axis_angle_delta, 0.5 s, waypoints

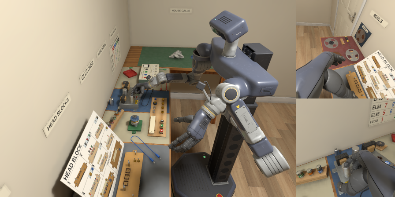R 510 -284 109, 54 39 -75, 62 -78 4, 28, tips 15 18 124, 18 78 125, 6 44 74, -10 40 66, -22 39 60. L 373 396 418, 67 -37 -65, -28 -93 24, 96, tips 15 12 123, 21 -106 124, 4 -106 125, -13 -107 122, -28 -104 102. Base. Camera 514 922 972, -7 -80 -59, -100 9 -1

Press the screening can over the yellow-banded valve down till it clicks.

right position: 0.0 0.1 -1.5; rotation: 0.29 0.95 -0.07 2.2; gripper: 2.7; thumb: 0.0 0.0 0.0; index: -0.5 -0.4 0.0; middle: 0.0 0.0 0.0; ring: 0.0 0.0 0.0; little: 0.0 0.0 0.0
left position: 0.1 -0.1 0.0; rotation: 0.85 0.52 -0.05 0.1
base: 0.0 0.0 0.0
